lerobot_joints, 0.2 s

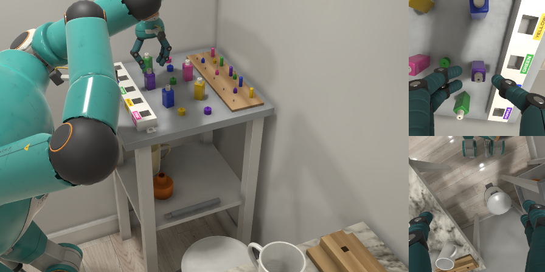R joints 144 57 -62 122 130 -98 14, 299 -55 241, 0 0 -100, 0 100 0, 126, tips 0 -75 146, 12 74 147, -12 74 147. L joints 151 21 111 118 -116 -72 -68, 350 483 101, 0 0 -100, -86 -50 0, 42, tips 0 30 145, 12 -29 146, -12 -29 146. Torso joints 360. Base. Camera 504 -875 847, 1 80 -60, 100 0 2
{"right_j1.pos": 143.9, "right_j2.pos": 56.8, "right_j3.pos": -62.3, "right_j4.pos": 121.6, "right_j5.pos": 130.1, "right_j6.pos": -98.2, "right_j7.pos": 13.7, "right_grip.pos": 100, "right_thumb_x.pos": 0.0, "right_thumb_y.pos": -74.9, "right_thumb_z.pos": 145.6, "right_index_x.pos": 11.5, "right_index_y.pos": 73.6, "right_index_z.pos": 146.7, "right_middle_x.pos": -11.5, "right_middle_y.pos": 73.6, "right_middle_z.pos": 146.7, "left_j1.pos": 151.3, "left_j2.pos": 21.1, "left_j3.pos": 111.1, "left_j4.pos": 117.7, "left_j5.pos": -116.2, "left_j6.pos": -71.6, "left_j7.pos": -68.4, "left_grip.pos": 33, "left_thumb_x.pos": 0.0, "left_thumb_y.pos": 30.0, "left_thumb_z.pos": 145.0, "left_index_x.pos": 11.5, "left_index_y.pos": -28.9, "left_index_z.pos": 146.2, "left_middle_x.pos": -11.5, "left_middle_y.pos": -28.9, "left_middle_z.pos": 146.2, "t1.pos": 359.9, "forward.pos": 0.0, "left.pos": 0.0, "turn_left.pos": 0.0}

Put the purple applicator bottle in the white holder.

{"right_j1.pos": 143.9, "right_j2.pos": 56.8, "right_j3.pos": -62.3, "right_j4.pos": 121.6, "right_j5.pos": 130.1, "right_j6.pos": -98.2, "right_j7.pos": 13.7, "right_grip.pos": 100, "right_thumb_x.pos": 0.0, "right_thumb_y.pos": -74.9, "right_thumb_z.pos": 145.6, "right_index_x.pos": 11.5, "right_index_y.pos": 73.6, "right_index_z.pos": 146.8, "right_middle_x.pos": -11.5, "right_middle_y.pos": 73.6, "right_middle_z.pos": 146.8, "left_j1.pos": 151.1, "left_j2.pos": 21.4, "left_j3.pos": 111.1, "left_j4.pos": 117.8, "left_j5.pos": -116.0, "left_j6.pos": -71.5, "left_j7.pos": -68.5, "left_grip.pos": 34, "left_thumb_x.pos": 0.0, "left_thumb_y.pos": 30.3, "left_thumb_z.pos": 145.0, "left_index_x.pos": 11.5, "left_index_y.pos": -29.2, "left_index_z.pos": 146.2, "left_middle_x.pos": -11.5, "left_middle_y.pos": -29.2, "left_middle_z.pos": 146.2, "t1.pos": 359.9, "forward.pos": -0.1, "left.pos": 0.0, "turn_left.pos": 0.0}
